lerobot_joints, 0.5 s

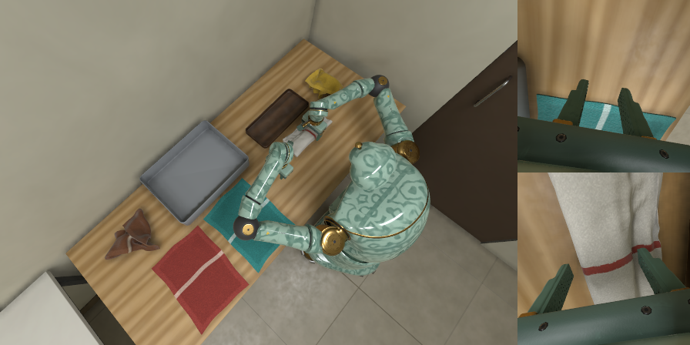R joints 125 36 -93 110 -116 111 -52, 534 -133 35, 0 -1 -100, 100 1 0, 83. L joints 133 41 -84 116 -113 126 -57, 489 160 121, -1 2 -100, -100 -1 1, 39. Torso joints 89. Base. Camera 273 464 1180, 25 -22 -94, -71 -70 -2
{"right_j1.pos": 125.5, "right_j2.pos": 35.8, "right_j3.pos": -93.0, "right_j4.pos": 110.1, "right_j5.pos": -115.7, "right_j6.pos": 110.8, "right_j7.pos": -52.4, "right_grip.pos": 75, "left_j1.pos": 132.6, "left_j2.pos": 41.1, "left_j3.pos": -83.8, "left_j4.pos": 115.8, "left_j5.pos": -113.2, "left_j6.pos": 126.4, "left_j7.pos": -56.5, "left_grip.pos": 36, "t1.pos": 88.8, "forward.pos": 0.0, "left.pos": 0.0, "turn_left.pos": 0.0}

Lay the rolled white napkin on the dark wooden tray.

{"right_j1.pos": 123.1, "right_j2.pos": 35.9, "right_j3.pos": -93.8, "right_j4.pos": 110.7, "right_j5.pos": -117.2, "right_j6.pos": 108.6, "right_j7.pos": -50.9, "right_grip.pos": 75, "left_j1.pos": 132.6, "left_j2.pos": 41.1, "left_j3.pos": -83.8, "left_j4.pos": 115.8, "left_j5.pos": -113.2, "left_j6.pos": 126.4, "left_j7.pos": -56.5, "left_grip.pos": 36, "t1.pos": 88.8, "forward.pos": 0.2, "left.pos": 0.3, "turn_left.pos": 0.0}
